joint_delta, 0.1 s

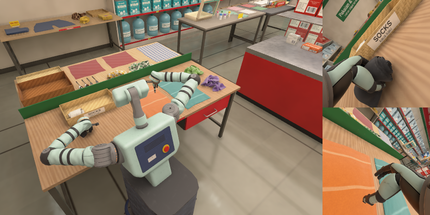R joints 115 103 -95 116 -141 94 -121, 535 -435 903, 0 0 -100, 70 -72 0, 59, tips 13 3 104, 18 75 106, 3 75 106. L joints 75 64 -61 114 63 -81 93, 599 172 767, 8 0 -100, -99 8 -8, 21, tips 13 -18 104, 18 -51 106, 4 -51 105. Torso joints 111. Base. Camera -509 396 1814, 58 -50 -64, -65 -76 0

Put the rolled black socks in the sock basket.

R500500500500500500500501t500500500i500500500m500500500 L503501501501505497500497t500498500i500502499m500501499 B500500500
